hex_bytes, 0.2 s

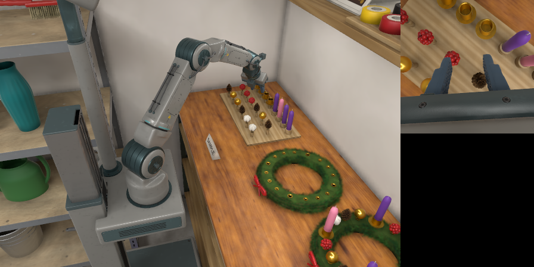R 256 757 1325, 29 86 43, 83 0 -56, 42. Base. Camera 909, -1 61 79, 100 2 0

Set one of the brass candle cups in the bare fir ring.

9477E09927738768DA9D1800800800
